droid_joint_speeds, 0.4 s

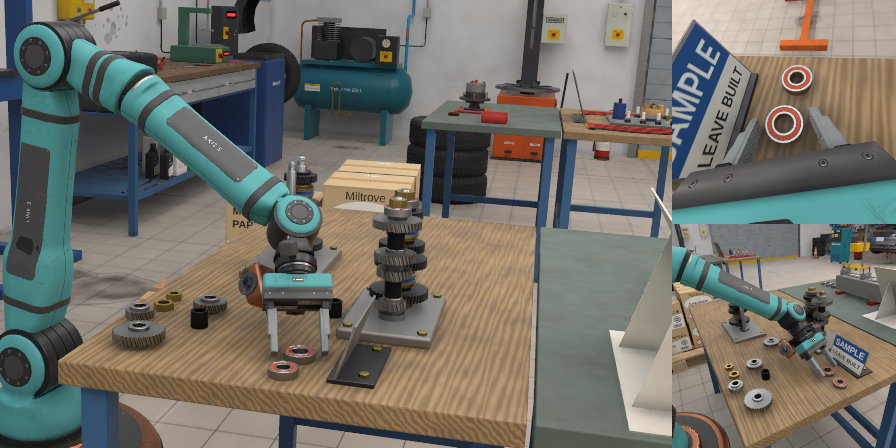R joints 10 1 121 -57 48 -83, 654 -241 19, 24 -67 -71, -94 -34 0, 68. Base. Camera 983 -1557 536, -20 95 -23, 97 22 5

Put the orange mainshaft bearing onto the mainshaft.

[0.00, 0.00, 0.00, 0.00, 0.00, 0.00, 0.65, 0.000, 0.000, 0.000]
